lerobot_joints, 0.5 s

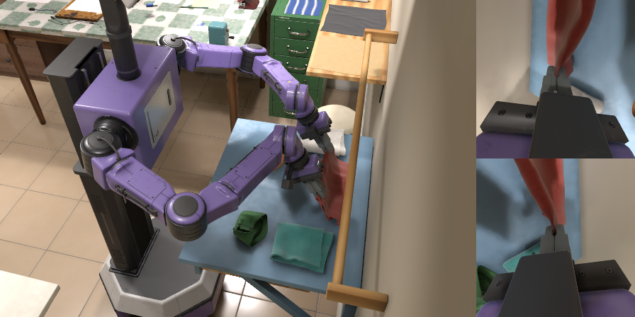R joints 82 30 97 94 -96 -96 5, 618 -80 883, 52 0 -85, 85 -1 52, 5. L joints 71 33 110 97 -100 -101 -1, 619 112 883, 52 -1 -85, -85 1 -52, 5. Torso joints 661. Base. Camera 635 -971 1865, -20 69 -70, 97 25 -3
{"right_j1.pos": 81.8, "right_j2.pos": 29.9, "right_j3.pos": 97.4, "right_j4.pos": 94.1, "right_j5.pos": -96.3, "right_j6.pos": -95.9, "right_j7.pos": 4.9, "right_grip.pos": 6, "left_j1.pos": 71.3, "left_j2.pos": 33.3, "left_j3.pos": 110.3, "left_j4.pos": 96.6, "left_j5.pos": -99.8, "left_j6.pos": -101.2, "left_j7.pos": -1.3, "left_grip.pos": 6, "t1.pos": 660.9, "forward.pos": 0.0, "left.pos": 0.0, "turn_left.pos": 0.0}

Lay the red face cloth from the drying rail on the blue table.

{"right_j1.pos": 79.2, "right_j2.pos": 32.6, "right_j3.pos": 94.9, "right_j4.pos": 100.8, "right_j5.pos": -96.9, "right_j6.pos": -96.3, "right_j7.pos": 9.8, "right_grip.pos": 5, "left_j1.pos": 67.7, "left_j2.pos": 36.6, "left_j3.pos": 108.4, "left_j4.pos": 103.4, "left_j5.pos": -100.1, "left_j6.pos": -101.8, "left_j7.pos": 3.2, "left_grip.pos": 5, "t1.pos": 661.3, "forward.pos": 0.0, "left.pos": 0.0, "turn_left.pos": 0.0}
